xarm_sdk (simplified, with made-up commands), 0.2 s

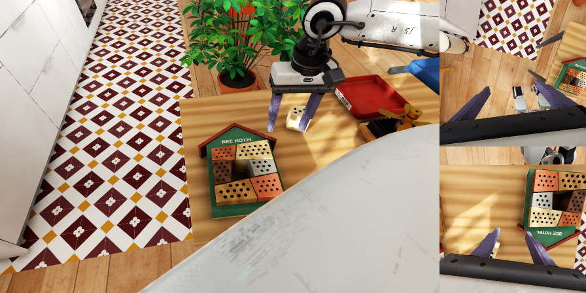R 356 -402 861, -1 1 -100, 54 84 0, 72. L 461 158 1112, 0 0 -100, 0 -100 0, 128. Base. Head -34 52. Camera 132 -42 1268, 51 -35 -79, -56 -83 0
right.set_servo_cartesian([356.3, -402.5, 861.4, 179.9, -0.9, 147.6])
right.set_gripper_position(479)
left.set_servo_cartesian([461.0, 158.2, 1112.0, 180.0, 0.0, 0.0])
left.set_gripper_position(850)
base.move(0.0, 0.0, 0.0)
head.move(-34.1, 52.0)

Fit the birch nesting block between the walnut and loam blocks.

right.set_servo_cartesian([383.9, -460.8, 860.4, 180.3, -0.4, 143.5])
left.set_servo_cartesian([461.2, 158.2, 1111.9, 180.0, 0.0, 0.0])
